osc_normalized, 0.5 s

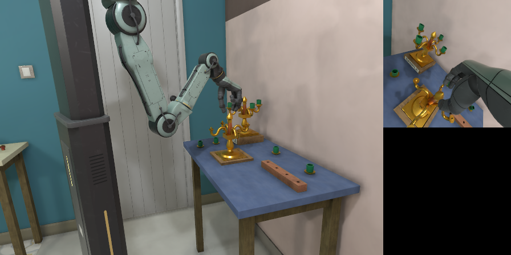R 557 -23 258, 1 0 -100, 99 -15 1, 43, tips 19 25 149, 31 87 150, 8 88 150, -13 49 79. Base. Camera -294 -857 470, 58 78 -25, 80 -60 -5

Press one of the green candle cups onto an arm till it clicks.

[0.000, 0.000, 0.052, 0.000, 0.000, 0.000, 0.18, -0.002, -0.039, 0.007, -0.008, 0.041, 0.005, -0.007, -0.046, -0.027, 0.000, 0.000, 0.000, 0.000, 0.000, 0.000]
